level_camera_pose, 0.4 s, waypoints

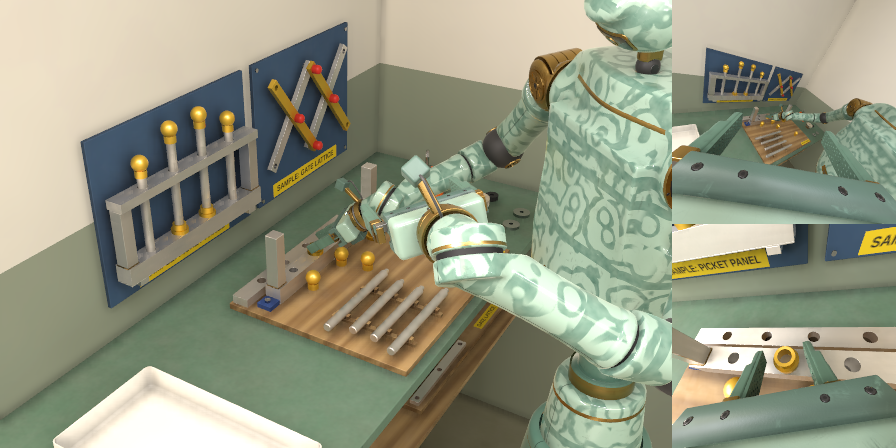R -45 971 1638, -75 62 24, 30 0 95, 52. L 97 492 932, -20 19 96, 95 -20 24, 110. Base. Camera 1057, 0 49 87, 100 0 0
R489743659425562524530500595052 L524623483480519596595480524110 B500500500

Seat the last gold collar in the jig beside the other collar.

R521738679437562546559500581052
